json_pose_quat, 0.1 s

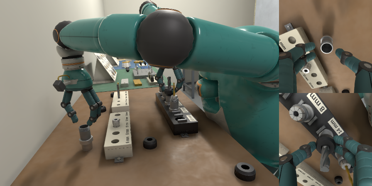R 275 -80 968, 2 -2 -100, -79 61 -3, 33, tips 0 -27 145, 12 23 146, -12 24 146. L 584 138 963, -1 1 -100, 91 -41 -1, 41, tips 0 29 146, 12 -29 147, -12 -28 147. Base. Camera 445 675 1175, -6 -96 -27, -99 8 -7
{"right": {"position": [0.275, -0.080, 0.968], "rotation": [0.003, -0.441, 0.897, -0.013], "gripper": 0.033, "thumb": [0.000, -0.027, 0.145], "index": [0.012, 0.023, 0.146], "middle": [-0.012, 0.024, 0.146]}, "left": {"position": [0.584, 0.138, 0.963], "rotation": [0.006, -0.839, -0.545, 0.002], "gripper": 0.041, "thumb": [0.000, 0.029, 0.146], "index": [0.012, -0.029, 0.147], "middle": [-0.012, -0.028, 0.147]}, "base": [0.000, 0.000, 0.000]}

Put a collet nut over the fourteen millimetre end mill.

{"right": {"position": [0.276, -0.079, 0.966], "rotation": [0.006, -0.312, 0.950, -0.014], "gripper": 0.019, "thumb": [0.000, -0.023, 0.144], "index": [0.012, 0.021, 0.146], "middle": [-0.012, 0.021, 0.146]}, "left": {"position": [0.584, 0.138, 0.962], "thumb": [0.000, 0.029, 0.145], "middle": [-0.012, -0.028, 0.146]}}
